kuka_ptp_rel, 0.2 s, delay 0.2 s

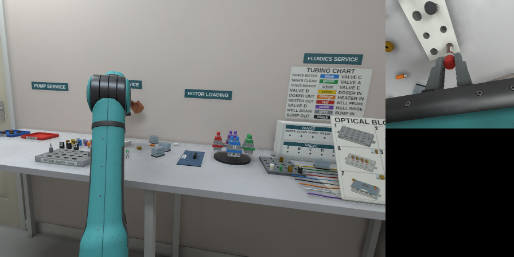R joints -9 20 72 0 88 40, 849 130 106, 0 0 -100, 51 86 0, 18. Base. Camera -320 -126 312, 97 -15 -17, -14 -99 5

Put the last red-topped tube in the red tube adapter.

PTP_REL {A1 1.89, A2 -1.52, A3 -0.38, A4 -0.03, A5 1.82, A6 -2.51}
GRIP(15.0)
